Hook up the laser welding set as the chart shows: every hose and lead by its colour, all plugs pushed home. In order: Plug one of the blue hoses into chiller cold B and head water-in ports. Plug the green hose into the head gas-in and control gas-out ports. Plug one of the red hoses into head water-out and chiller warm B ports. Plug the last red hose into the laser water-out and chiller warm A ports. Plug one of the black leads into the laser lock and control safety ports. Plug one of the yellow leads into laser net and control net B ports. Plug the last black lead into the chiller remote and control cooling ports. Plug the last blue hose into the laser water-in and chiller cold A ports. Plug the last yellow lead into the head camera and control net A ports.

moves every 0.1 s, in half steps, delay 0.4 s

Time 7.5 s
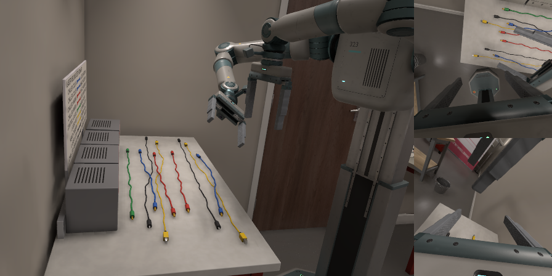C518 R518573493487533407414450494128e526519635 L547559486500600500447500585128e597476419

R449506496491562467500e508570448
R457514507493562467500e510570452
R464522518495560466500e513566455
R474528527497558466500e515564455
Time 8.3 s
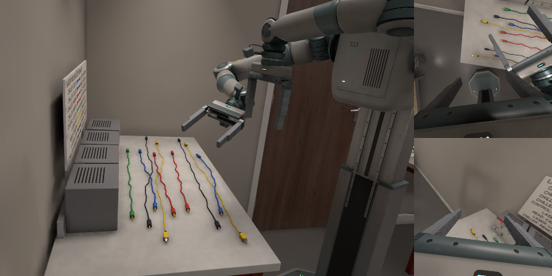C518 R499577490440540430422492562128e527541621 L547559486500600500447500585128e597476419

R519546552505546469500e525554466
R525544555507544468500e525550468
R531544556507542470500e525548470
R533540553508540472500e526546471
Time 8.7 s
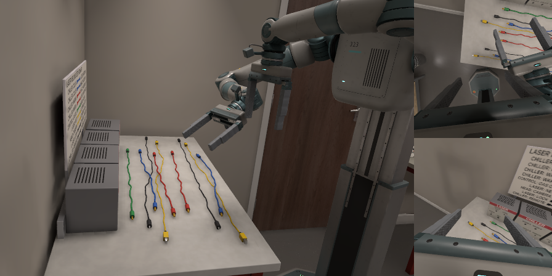C518 R498584497432552449442504582128e531550615 L547559486500600500447500585128e597476419

R537540553510536474500e526544473
R541536552510532474500e526540475
R543532550510530476500e525536478
R542528548511528478500e525534478
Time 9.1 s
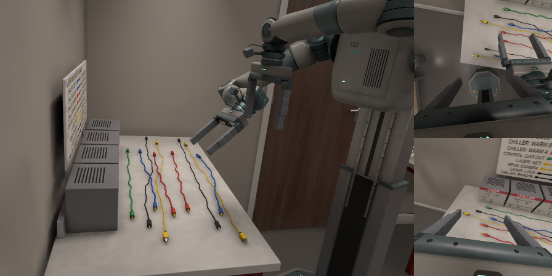C518 R502591506432566467465509593128e535558611 L547559486500600500447500585128e597476419

R542526544511526480500e523532480
R541522542509524482500e521528482
R539520538509520482500e520524485
R534516533508518485500e518522485
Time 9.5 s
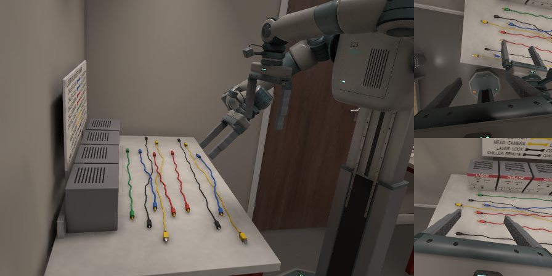C518 R508597514438576483482508598128e539564608 L547559486500600500447500585128e597476419

R531512529508516487500e516518485
R529510526508512489500e512516488
R524508520507510491500
R521506515505508493500
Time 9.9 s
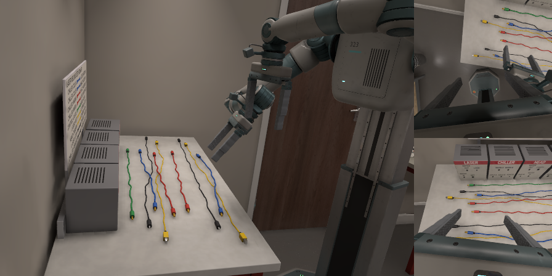C518 R514601521444583493495505600128e543569606 L547559486500600500447500585128e597476419

R514502512503506495500
hold
R507500505
hold
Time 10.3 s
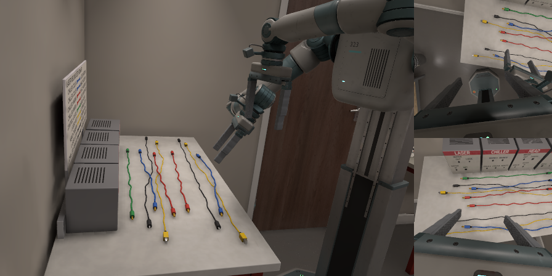C518 R518603524449586500502501600128e545571605 L547559486500600500447500585128e597476419

hold
hold
hold
hold
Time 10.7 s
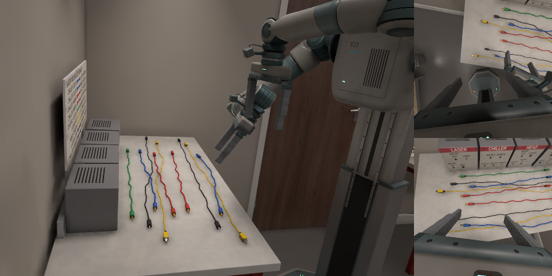C518 R519603525450587501503500600128e545571605 L547559486500600500447500585128e597476419

R504496499
hold
hold
R504496499
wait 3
B501497498
B505489494
B509479488
B513469483
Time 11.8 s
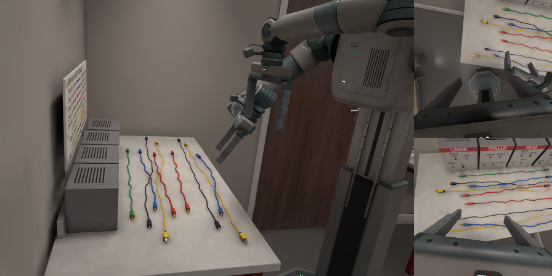C518 R519603525450587501503500600128e545571605 L547559486500600500447500585128e597476419

B516459478
B519451474
B521446470
B522442468
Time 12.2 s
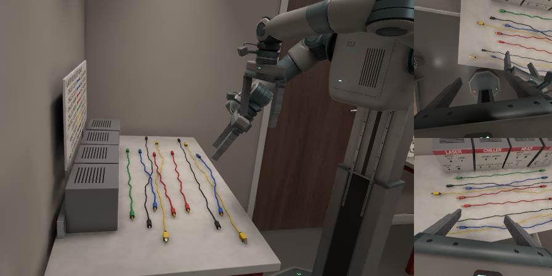C518 R512602534450586503506500600128e540571613 L539559494500600501450499587128e585476427

B523439466
B523437465
B523438465
B523440467
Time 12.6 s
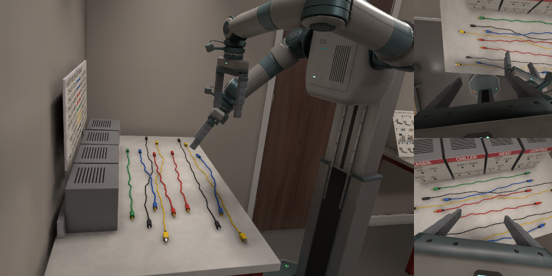C518 R492603564451587507515500599128e527571639 L514559522500600500458500591128e556476449

B522444469
B519450473
B517458477
R507494493 B514466481
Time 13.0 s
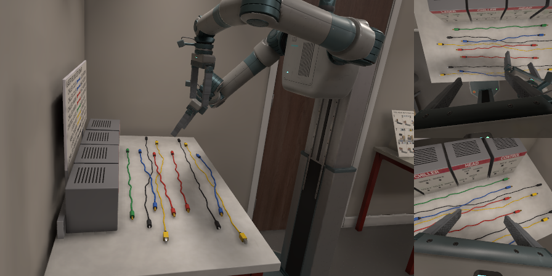C518 R472603600452587512525500597128e516571671 L491559555500600500468500595128e525476479

B510475486
B506485491
hold
hold
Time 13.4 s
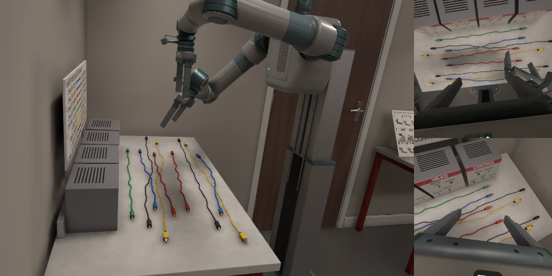C518 R461603626453587515532500595128e509571693 L476559581500600500474501597128e504476501

hold
hold
hold
hold
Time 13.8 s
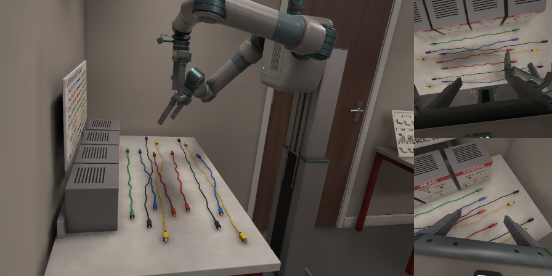C518 R459603631453587516533500594128e508571698 L473559586500600500476500597128e500476506

hold
hold
hold
hold
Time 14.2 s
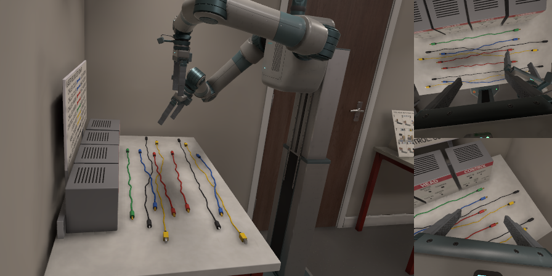C518 R459603631453587517533500594128e508571698 L473559585500600500476500597128e500476506

hold
hold
hold
hold
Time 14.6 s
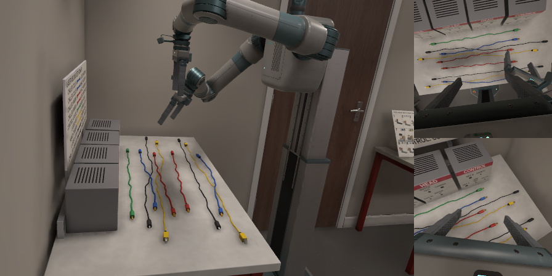C518 R459603631453587517533500594128e508571698 L473559585500600500476500597128e500476506

L506500499502498500500
L510502500506496497500
L515504504509492494500
L519506507513488490500
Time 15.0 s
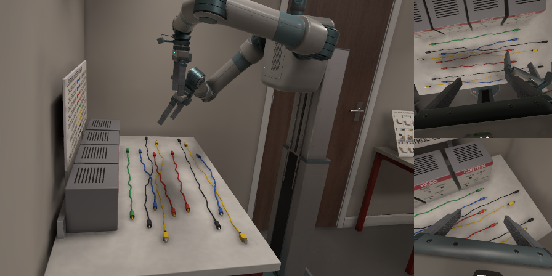C518 R459603631453587516533500594128e508571698 L473559585500600500476500597128e500476506

L526506510514484488500
L530508511518478485500
L534508513521474480500
L537508514525470478500
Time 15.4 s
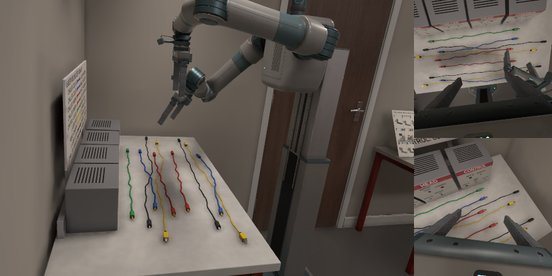C518 R459603631453587516533500594128e508571698 L475560586503600504472497596128e501478504

L541506516528468473500e515564455
L543502517530464471500e522572446
L544498519531458467500e526578445
L544494519532454462500
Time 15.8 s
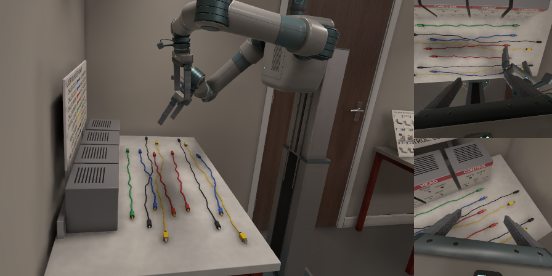C518 R459603631453587516533500594128e508571698 L479562588511598516459490591128e502483499

L541488518536450458500
L537484518537448455500
L531476519539444451500e552592435
L524468522540442449500e555594440
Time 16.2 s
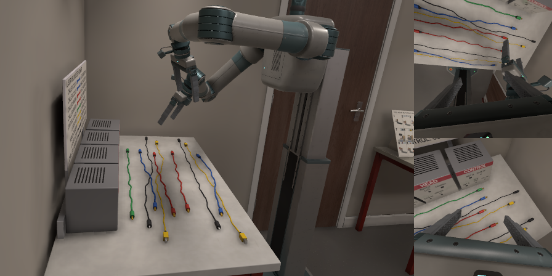C518 R459603631453587516533500594128e508571698 L486562592522591535438485577128e506494490

L515458528544438444500e560598444
L500448536547434442500e561596452
L483436547551432439500e557594464
L465424558555432440500e551592478
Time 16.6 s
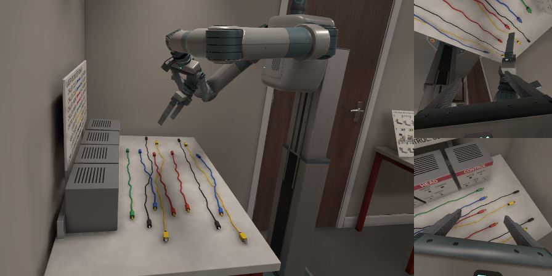C518 R459603631453587517533500594128e508571698 L491559595529574561415491551128e514508480

L449414563556436444500e541588493
L438410565556438448500e532584507
L429406560557442452500
L424404553557444452500
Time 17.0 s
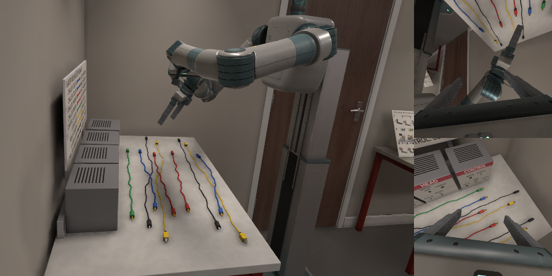C518 R459603631453587517533500594128e508571698 L489549602521545587402513517128e523522473

L420402541559448454500
L415402528561448454500
L413406512563450451500
L410412494565450449500
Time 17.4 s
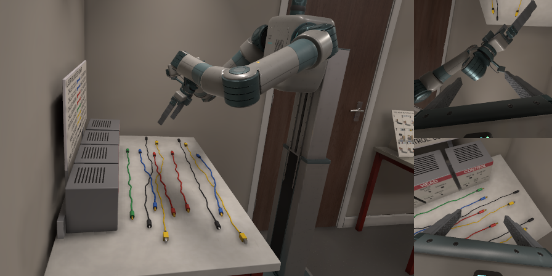C518 R459603631453587517533500594128e508571698 L478535612498513599408539493128e527533474

L409424476566452447500
L408436458570452446500e521584551
L411450439572452446500
L414464423572452446500
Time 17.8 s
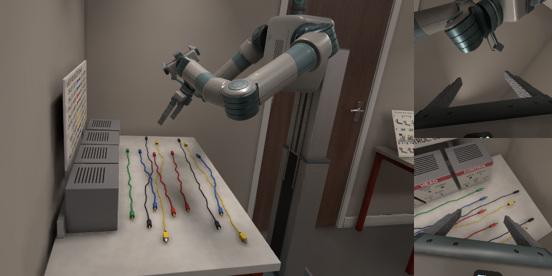C518 R459603631453587517533500594128e508571698 L464520615470485594426566487128e528543480

L420482410574454445500e525576555
L427502398574454445500e527572554
L437522389575454447500e529570556
L449540383575454447500e531566556
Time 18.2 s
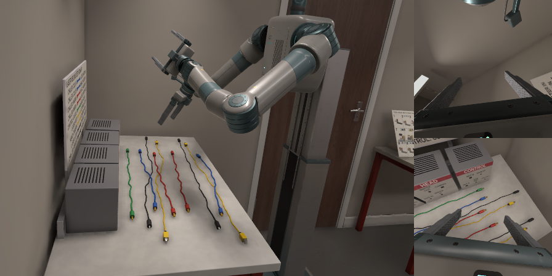C518 R459603631453587517533500594128e508571698 L449512606439466572453588501128e531555487

L460558379575454449500e531562556
L472574377575452449500e533560555
L486590379573452452500e533556553
L501604380571452452500e535552551
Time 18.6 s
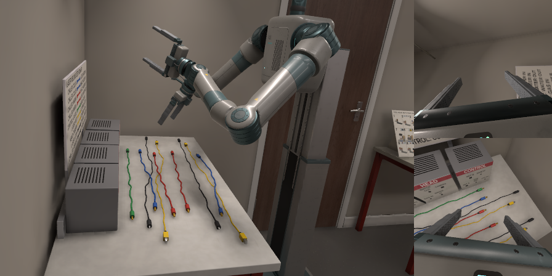C518 R459603631453587517533500594128e508571698 L437514589415466540477593530128e536566494

L513616382569452452500e534548547
L528628384569450452500e535542541
L540638386569450452500e533536531
L550646386569450452500e534528521
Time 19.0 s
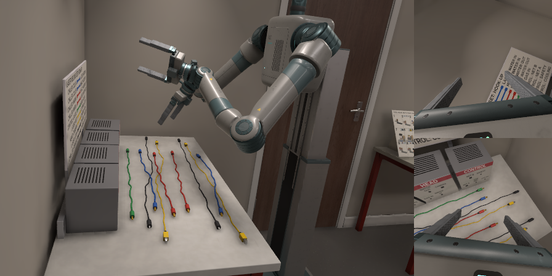C518 R459603631453587517533500594128e508571698 L433528569402483505490578562128e542575502

L561654387569448452500e534522507
L571654387569446452500e533514493
L579650390567446453500e529506479
L585636397564448457500e527500467
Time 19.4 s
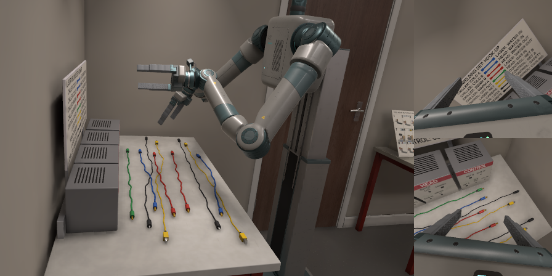C518 R459603631453587516533500594128e508571698 L438550551403513478488552585128e548581506

L584616403556450460500e522494458
L581596412549452466500e519488456
L576580421542456469500e515484455
L572566432534460472500e515484457
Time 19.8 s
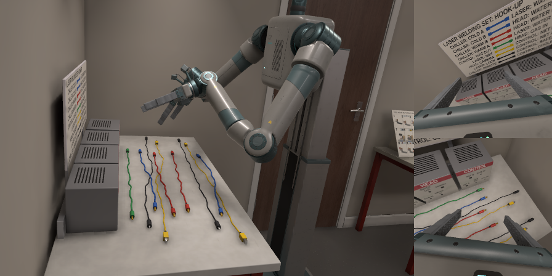C518 R459603631453587516533500594128e508571698 L450574533420548464471522593128e555583503

L569552438531462477500e514484459
L564540445525466480500e512484464
L559532452521468482500e509484466
L552526459517472483500e507484470
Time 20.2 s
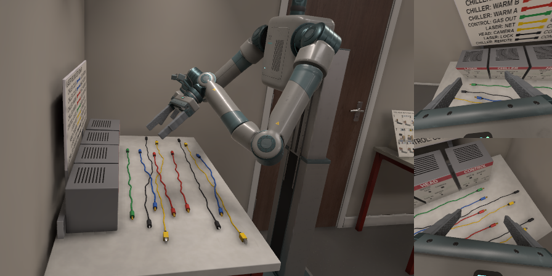C518 R459603631453587517533500594128e508571698 L462589519440570461451506587128e558581495

L545520464516476485500e506486475
L540514471514480488500e504488477
L535510476511482490500e505490481
L528506483507486493500e502492486
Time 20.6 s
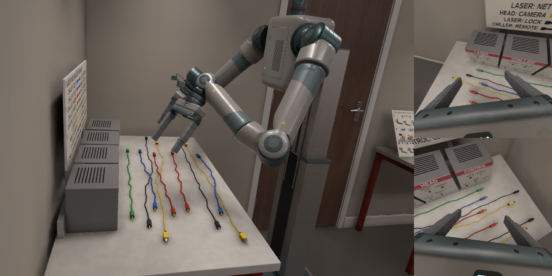C518 R459603631453587517533500594128e508571698 L471595511455581462436501577128e561579489

L520504489505490495500
L515502492
hold
hold
